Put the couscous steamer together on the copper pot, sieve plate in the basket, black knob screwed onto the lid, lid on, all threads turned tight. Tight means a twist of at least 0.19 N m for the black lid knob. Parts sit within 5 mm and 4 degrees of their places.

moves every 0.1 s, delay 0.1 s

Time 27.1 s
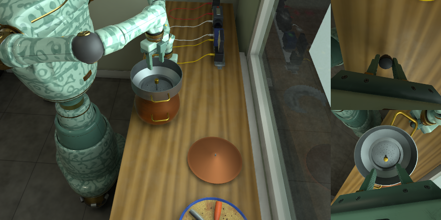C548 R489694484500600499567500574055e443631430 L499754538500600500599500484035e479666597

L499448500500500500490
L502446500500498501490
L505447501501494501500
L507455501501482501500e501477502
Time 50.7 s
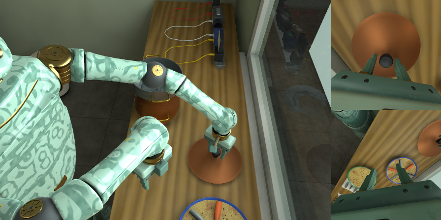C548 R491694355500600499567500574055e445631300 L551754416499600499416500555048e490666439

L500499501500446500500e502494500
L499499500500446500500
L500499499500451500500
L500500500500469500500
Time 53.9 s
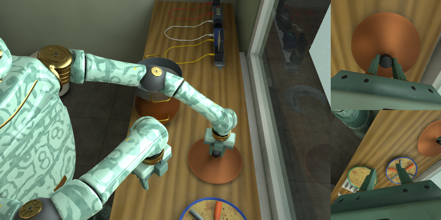C548 R491694355500600499567500574055e445631300 L551754416499600500594501466033e489670439

L499505500500553500500
L499505500499553500500
L499505500499554500500
L499505500500554500500
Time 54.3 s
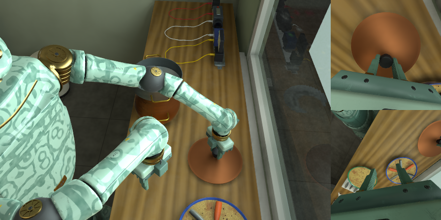C548 R491694355500600499567500574055e445631300 L551754416500600500540500408033e489672439

L499505500500551500500e498502500
L499505500499531500500e500500501
L499505500499511500500e499501501
hold
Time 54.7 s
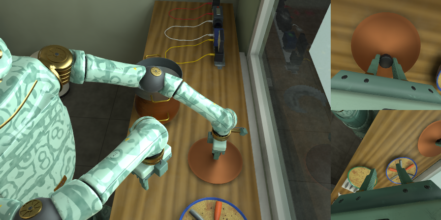C548 R491694355500600499567500574055e445631300 L551754416500600500483500401033e489672440

hold
L499505500500522500500
L499505500500541500500
L498505500499530500500
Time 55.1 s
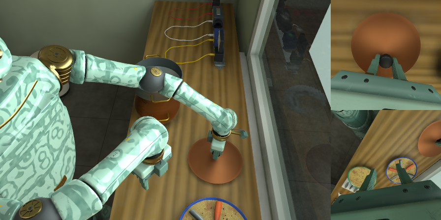C548 R491694355500600499567500574055e445631300 L551754416500600500461500408033e488672440

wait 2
L499505500500500500500
hold
L499505500499500500515
hold
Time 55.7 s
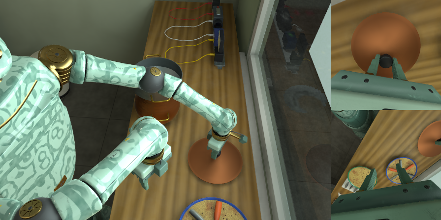C548 R491694355500600499567500574055e445631300 L551754416500600500445500417033e488673440

hold
L499499500
L499499500500496500500
L499499500500477500500
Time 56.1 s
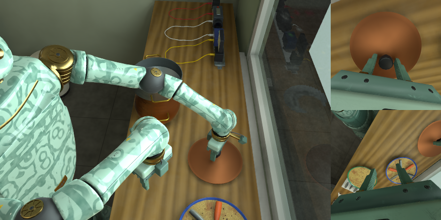C548 R491694355500600499567500574055e445631300 L551755416500600499445499417048e488673440

L500499500500457500500
L500499500500448500500
L499499500500447501500e502495498
L499499500500447501500
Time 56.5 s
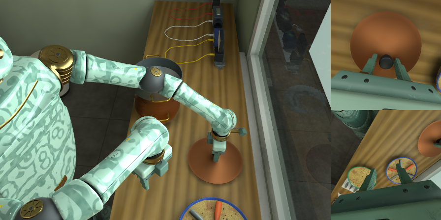C548 R491694355500600499567500574055e445631300 L551755416500600499496499400048e488673440

L500499500500447500500
L499499500500447500500
L499499501500446500500
L500499500500447501500
